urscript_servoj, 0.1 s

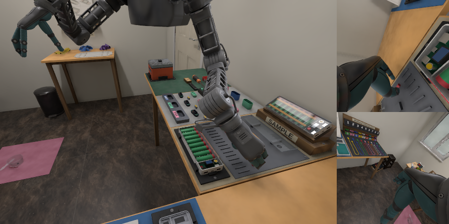R joints 49 18 -50 111 22 -104 54, 529 -36 313, 0 0 -100, 100 0 0, 96, tips 15 -12 123, 21 106 124, 4 106 125, -13 107 122. L joints -20 16 33 100 -23 -77 29, 226 667 33, -50 26 -82, -46 -89 0, 15, tips 15 -25 125, 16 -66 126, 6 -43 74, -10 -40 66. Torso joints 456. Base. Camera 659 715 431, -61 -58 -53, -69 73 0
servoj([0.8571, 0.3155, -0.8655, 1.9429, 0.3764, -1.8236, 0.9480]) # right
rq_move(0) # right
set_thumb([0.015, -0.012, 0.123]) # right
set_index([0.021, 0.106, 0.124]) # right
set_middle([0.004, 0.106, 0.125]) # right
set_ring([-0.013, 0.107, 0.122]) # right
servoj([-0.3522, 0.2870, 0.5675, 1.7398, -0.4081, -1.3394, 0.5090]) # left
rq_move(216) # left
set_thumb([0.015, -0.025, 0.125]) # left
set_index([0.016, -0.066, 0.126]) # left
set_middle([0.006, -0.043, 0.074]) # left
set_ring([-0.010, -0.040, 0.066]) # left
set_torso([0.456])
set_base([0.000, 0.000, 0.0000])

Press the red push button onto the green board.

servoj([-0.2934, 0.3112, 0.4880, 1.6627, -0.5280, -1.4194, 0.5187]) # left
rq_move(255) # left
set_thumb([0.016, -0.039, 0.121]) # left
set_index([0.018, -0.049, 0.121]) # left
set_middle([0.006, -0.043, 0.073]) # left
set_ring([-0.010, -0.040, 0.065]) # left
set_base([0.000, 0.000, 0.0002])
